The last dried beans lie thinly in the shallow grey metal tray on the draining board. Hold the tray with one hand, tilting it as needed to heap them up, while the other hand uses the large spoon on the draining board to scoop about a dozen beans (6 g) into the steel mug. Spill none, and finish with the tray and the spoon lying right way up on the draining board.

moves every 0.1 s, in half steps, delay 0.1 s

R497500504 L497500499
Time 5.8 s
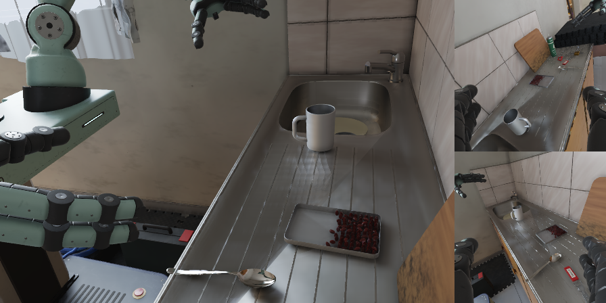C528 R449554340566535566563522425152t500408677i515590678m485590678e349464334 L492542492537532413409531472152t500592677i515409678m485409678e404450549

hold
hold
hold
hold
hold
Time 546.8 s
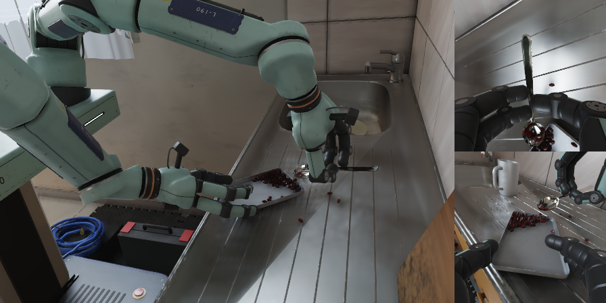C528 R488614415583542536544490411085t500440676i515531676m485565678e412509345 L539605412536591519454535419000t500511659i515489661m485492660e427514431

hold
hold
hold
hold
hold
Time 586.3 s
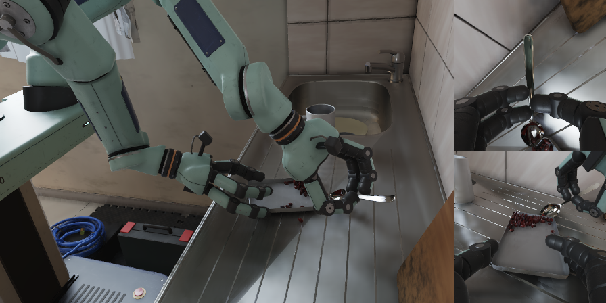C528 R500614415591541500504490401086t500440676i515532676m485565678e426506375 L544606390565576494438548438000t500511659i515490661m485491660e445503453

hold
hold
hold
hold
hold
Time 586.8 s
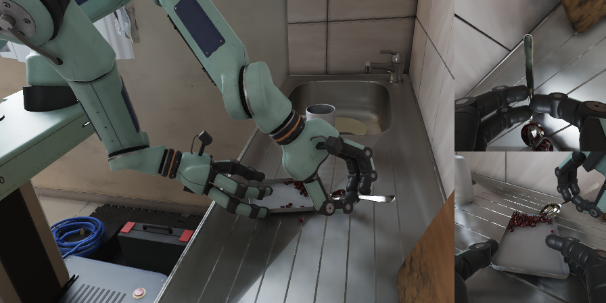C528 R500614415591541500504490401086t500440676i515532676m485565678e426506375 L544606390565576494438548438000t500511659i515490661m485491660e445503453

hold
hold
hold
hold
hold
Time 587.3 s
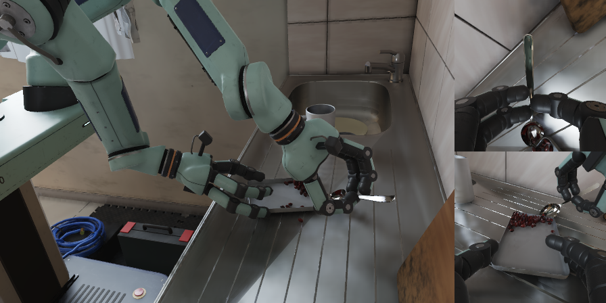C528 R500614415591541500504490401086t500440676i515532676m485565678e426506375 L544606390565576494438548438000t500511659i515490661m485491660e445503453

hold
hold
hold
hold
hold
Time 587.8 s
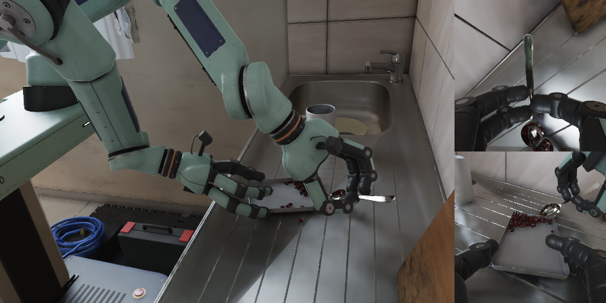C528 R500614415591541500504490401086t500440676i515532676m485565678e426506375 L544606390565576494438548438000t500511659i515490661m485491660e445503453

hold
hold
hold
hold
hold
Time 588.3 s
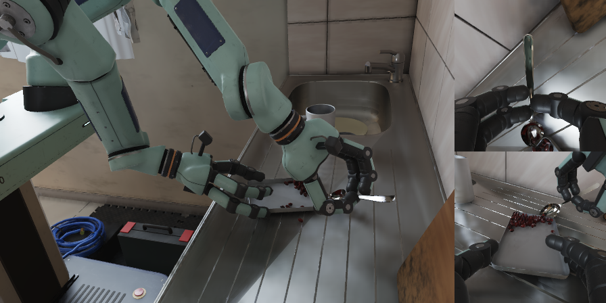C528 R500614415591541500504490401086t500440676i515532676m485565678e426506375 L544606390565576494438548438000t500511659i515490661m485491660e445503453

hold
hold
hold
hold
hold
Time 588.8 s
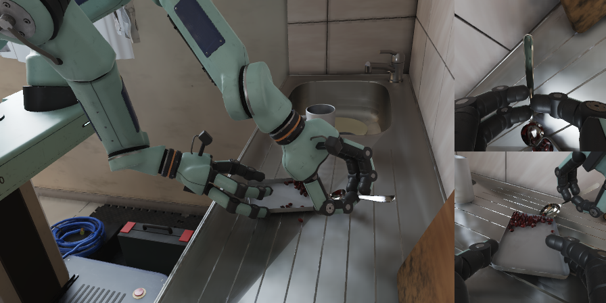C528 R500614415591541500504490401086t500440676i515532676m485565678e426506375 L544606390565576494438548438000t500511659i515490661m485491660e445503453

hold
hold
hold
hold
hold
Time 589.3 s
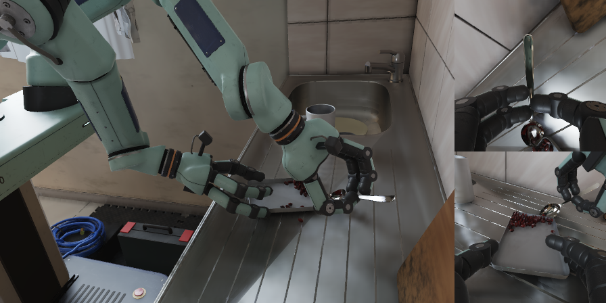C528 R500614415591541500504490401086t500440676i515532676m485565678e426506375 L544606390565576494438548438000t500511659i515490661m485491660e445503453

hold
hold
hold
hold
hold
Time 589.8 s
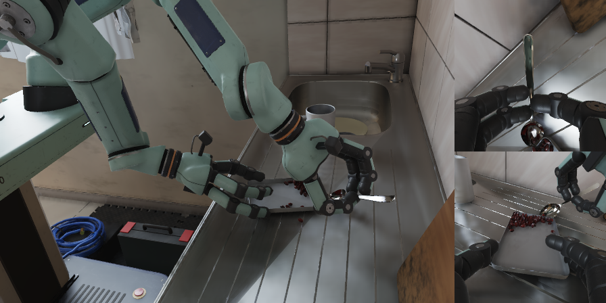C528 R500614415591541500504490401086t500440676i515532676m485565678e426506375 L544606390565576494438548438000t500511659i515490661m485491660e445503453

hold
hold
hold
hold
hold
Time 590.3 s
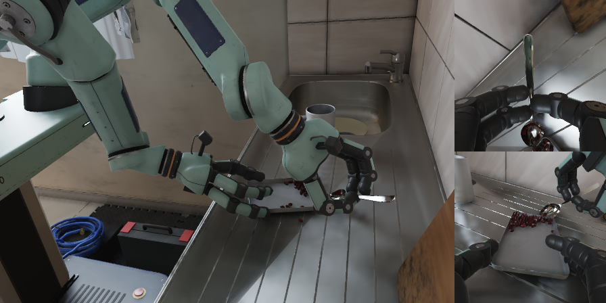C528 R500614415591541500504490401086t500440676i515532676m485565678e426506375 L544606390565576494438548438000t500511659i515490661m485491660e445503453

hold
hold
hold
hold
hold
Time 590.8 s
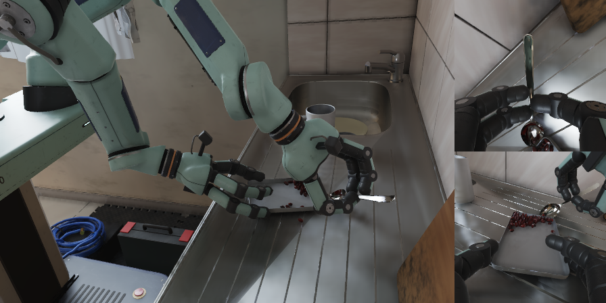C528 R500614415591541500504490401086t500440676i515532676m485565678e426506375 L544606390565576494438548438000t500511659i515490661m485491660e445503453

hold
hold
L496500500499500503500
L497502499500500509500
L502502499503500514500
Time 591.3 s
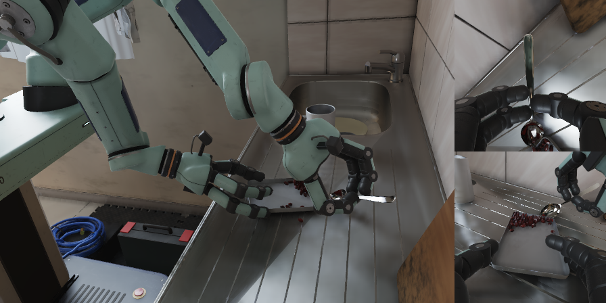C528 R500614414591541500504490401086t500440676i515532676m485565678e426506375 L544607389562578495437546438000t500511659i515490661m485491660e447505455

L497510499503502521500
L490518503504502522500
L482522504506504522500
L473520500506508522500
L466516499508512521500
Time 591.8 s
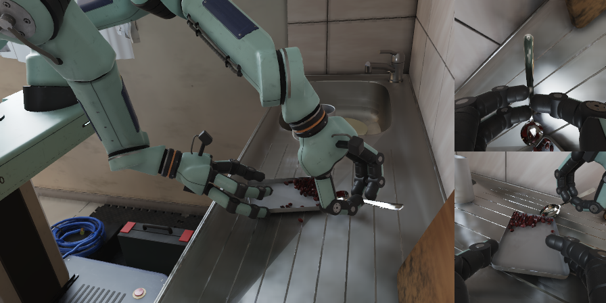C528 R500614415591541500504490401086t500440676i515532676m485565678e426506375 L546608389547588496429536440000t500511659i515489661m485491660e452516458

L458520509507514519500
L446526513507512514500
L441524511504510509500e505560491
L433522504
L433520504504506505500
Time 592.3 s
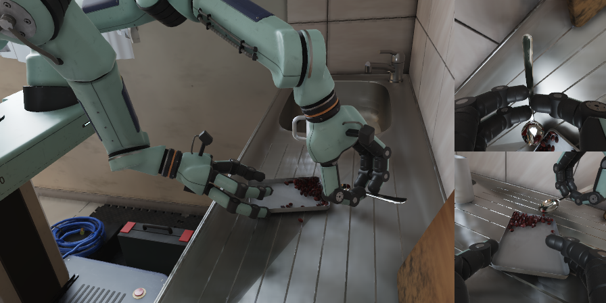C528 R500614415591541500504490401086t500440676i515532676m485565678e426506375 L546605391542591495425531442000t500511659i515489661m485491660e455516462

L433516499504504505500
L439510494505502506500
R495502503 L446510490505500506500
R490502503 L448514485504498505500
R477500502 L448520481505498502500
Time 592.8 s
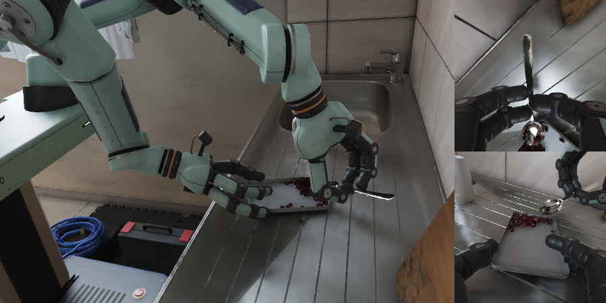C528 R500614415591541500504490401086t500440676i515532676m485565678e426506375 L540603389541591497427531439000t500511659i515489661m485491660e453512461

R463500502 L449522478504496500500
R449502500500498500500e498512483 L450524480504494500500
R440502500e498512481 L450524480506494499500
R440502496500498500500e496512478 L451524482506494499500
R443502488499496498500 L451524482504496498500
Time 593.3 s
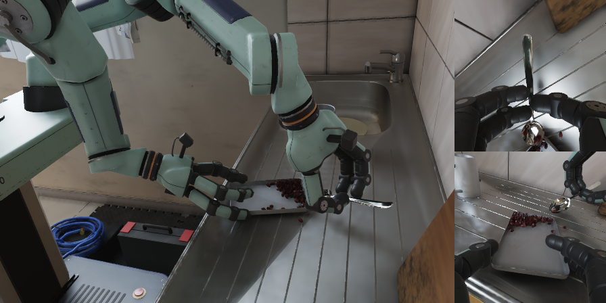C528 R487614414591542501505490401086t500440676i515532676m485565678e425505375 L537603383544590502434534433000t500511659i515489661m485491660e449515453

R451502473499496498500 L455524486505496496500
R461502461500496500500 L460520486504498489500
R470502448500496500500 L468516489502500481500
R477502444499494498500e471502427 L471512492500502478500
R487502446499494498500 L479506494499502480500
